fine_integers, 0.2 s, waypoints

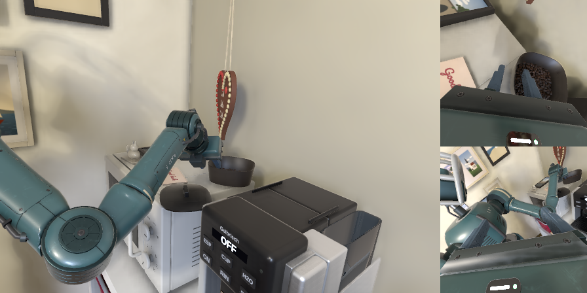R 344 -46 544, -51 85 -15, 84 45 -29, 110. L 383 633 291, 11 74 -66, 99 0 16, 38. Camera 562 -62 551, -21 94 -28, 97 23 7
34448,-4637,54374,-10872,-13791,-5358,11000,38330,63263,29131,-17070,-18245,-9298,3783

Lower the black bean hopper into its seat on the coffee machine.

34446,-4650,54376,-10870,-13790,-5358,11000,38357,63244,29133,-17076,-18237,-9296,3784
